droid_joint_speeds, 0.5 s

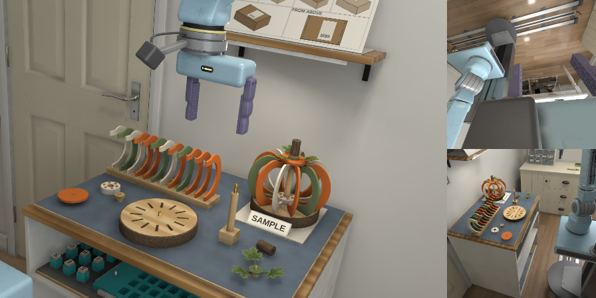R joints 64 7 5 96 -28 93 -86, 269 -353 438, 0 0 -100, 0 -100 0, 72. Torso joints 592. Base. Camera -264 -665 610, 85 41 -34, 47 -87 12

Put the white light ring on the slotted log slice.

[-0.24, -0.08, 0.15, 0.41, 0.15, -0.41, 0.42, 0.00, 0.000, 0.000, 0.000, 0.000]
